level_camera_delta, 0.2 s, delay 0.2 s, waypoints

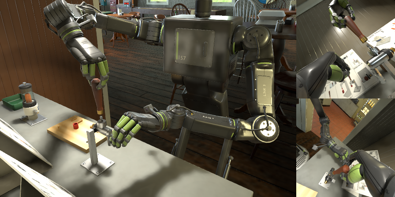R -160 250 660, 0 100 0, 81 0 -58, 21, tips 15 29 124, 24 63 125, 6 66 125, -10 43 56, -22 42 51. L -103 393 561, -68 51 -53, 40 86 31, 0, tips 15 -41 124, 21 -51 125, 4 -50 125, -12 -51 122, -28 -53 109. Base. Camera 1393, -1 42 91, 100 2 0

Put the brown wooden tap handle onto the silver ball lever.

R501506499501501500486t501511497i499495498m500494498r500500500l501499501 L501500500t501496499i500503499m500500500r500500500l500500500 B500500500
